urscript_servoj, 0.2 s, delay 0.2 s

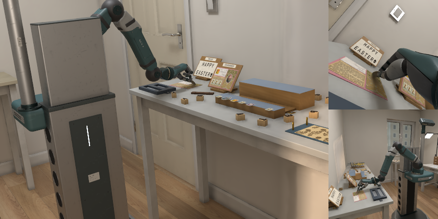R joints 89 46 110 -57 5, 86 -672 839, 6 -69 -72, -6 -72 69, 0, tips 15 41 125, 16 52 126, 7 44 66. Torso joints 527. Base. Camera -1559 521 1283, 81 -51 -28, -55 -83 -8
servoj([1.5582, 0.8020, 1.9246, -0.9917, 0.0813])
rq_move(255)
set_thumb([0.015, 0.041, 0.125])
set_index([0.016, 0.052, 0.126])
set_middle([0.007, 0.044, 0.066])
set_torso([0.527])
set_base([0.000, 0.000, 0.0000])

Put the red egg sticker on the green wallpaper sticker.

servoj([1.5595, 0.7195, 1.8598, -0.5813, 0.0643])
set_thumb([0.017, 0.046, 0.123])
set_index([0.018, 0.046, 0.124])
set_middle([0.007, 0.044, 0.065])
set_base([0.000, 0.000, -0.0001])
